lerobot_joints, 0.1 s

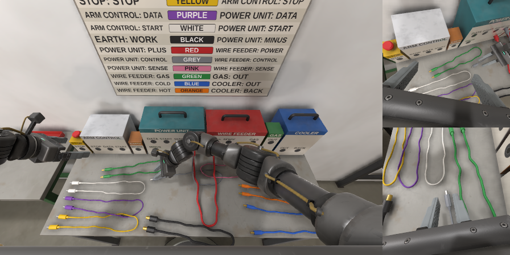R joints 47 -6 -76 51 -50 -9 24, 449 163 71, -10 61 -79, 98 18 1, 27. L joints 3 76 -4 127 -62 -15 91, 440 416 315, 50 -28 -82, -48 -88 0, 110. Torso joints 930. Base. Head 0 51. Camera 126 0 820, 62 0 -78, 0 -100 0
{"right_j1.pos": 46.9, "right_j2.pos": -5.9, "right_j3.pos": -76.5, "right_j4.pos": 50.9, "right_j5.pos": -50.2, "right_j6.pos": -8.9, "right_j7.pos": 23.7, "right_grip.pos": 25, "left_j1.pos": 3.3, "left_j2.pos": 75.8, "left_j3.pos": -4.2, "left_j4.pos": 127.1, "left_j5.pos": -62.3, "left_j6.pos": -15.3, "left_j7.pos": 91.5, "left_grip.pos": 100, "t1.pos": 930.1, "forward.pos": 0.0, "left.pos": 0.0, "turn_left.pos": 0.0, "pan.pos": -0.1, "tilt.pos": 51.4}

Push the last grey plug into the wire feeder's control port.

{"right_j1.pos": 43.8, "right_j2.pos": -2.9, "right_j3.pos": -79.1, "right_j4.pos": 59.0, "right_j5.pos": -41.2, "right_j6.pos": -15.1, "right_j7.pos": 20.0, "right_grip.pos": 22, "left_j1.pos": 3.3, "left_j2.pos": 75.8, "left_j3.pos": -4.2, "left_j4.pos": 127.2, "left_j5.pos": -62.4, "left_j6.pos": -15.4, "left_j7.pos": 91.6, "left_grip.pos": 100, "t1.pos": 930.3, "forward.pos": 0.0, "left.pos": 0.0, "turn_left.pos": 0.0, "pan.pos": -0.1, "tilt.pos": 51.3}
